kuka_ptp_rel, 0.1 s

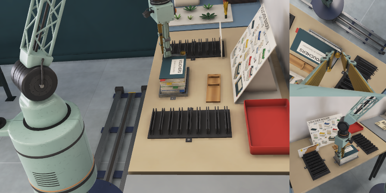R joints 47 26 120 0 35 -161, 460 -455 125, 0 0 -100, 91 40 0, 33. Torso joints 12. Camera -1107 -678 942, 81 19 -56, 13 -98 -13

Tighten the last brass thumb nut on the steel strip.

PTP_REL {A1 -0.01, A2 0.01, A3 -0.01, A4 -0.01, A5 0.01, A6 0.14}
GRIP(0.4)
